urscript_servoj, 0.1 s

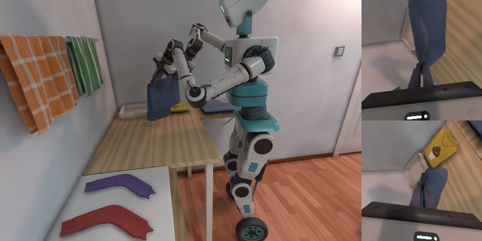R joints 121 25 -106 124 78 -98 37, 462 -155 1099, 58 -35 -73, -61 41 -68, 8. L joints 62 13 -42 105 41 -96 115, 571 3 1099, 58 -35 -73, -61 42 -68, 8. Torso joints 397. Base. Camera 343 1086 1322, 7 -92 -40, -100 -5 -6
servoj([2.1187, 0.4351, -1.8535, 2.1579, 1.3588, -1.7119, 0.6513]) # right
rq_move(239) # right
servoj([1.0855, 0.2327, -0.7384, 1.8275, 0.7142, -1.6831, 2.0131]) # left
rq_move(240) # left
set_torso([0.397])
set_base([0.000, 0.000, 0.0000])

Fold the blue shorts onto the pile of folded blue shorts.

servoj([2.1548, 0.4682, -1.8730, 2.1990, 1.3090, -1.6869, 0.5816]) # right
rq_move(244) # right
servoj([1.0749, 0.2368, -0.7353, 1.9031, 0.6556, -1.7228, 2.1098]) # left
rq_move(244) # left
set_base([0.000, 0.000, -0.0003])
